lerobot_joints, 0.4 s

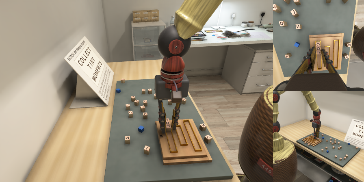R joints 25 8 36 104 0 32 85, 459 -202 72, 0 0 -100, -93 35 0, 23. Torso joints 172. Camera 703 157 472, -30 -80 -53, -93 38 -5
{"j1.pos": 25.4, "j2.pos": 7.9, "j3.pos": 35.7, "j4.pos": 104.1, "j5.pos": 0.4, "j6.pos": 32.3, "j7.pos": 85.0, "grip.pos": 17, "t1.pos": 172.2}

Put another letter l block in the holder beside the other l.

{"j1.pos": 26.8, "j2.pos": 7.0, "j3.pos": 34.3, "j4.pos": 103.6, "j5.pos": 0.7, "j6.pos": 34.8, "j7.pos": 74.6, "grip.pos": 24, "t1.pos": 172.3}
